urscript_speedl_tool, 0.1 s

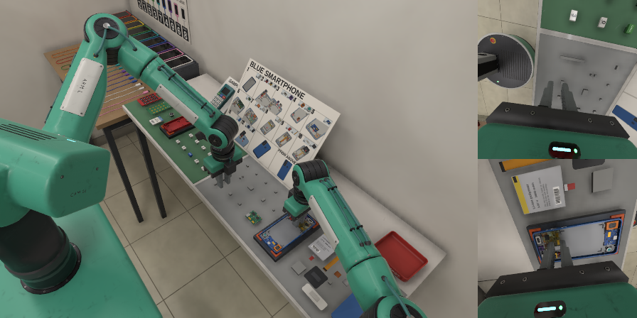R 183 806 535, 0 100 1, -79 0 -62, 12. L -42 774 657, -1 100 0, 79 1 62, 17. Base. Camera 839, 1 71 70, 100 -1 0

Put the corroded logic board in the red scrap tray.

speedl(in_tool([-0.003, -0.003, -0.010, 0.00, 0.00, 0.00]), a=5) # right
rq_move(233) # right
speedl(in_tool([0.000, 0.000, 0.000, 0.00, 0.00, 0.00]), a=5) # left
rq_move(214) # left
set_base([0.000, 0.000, 0.00])
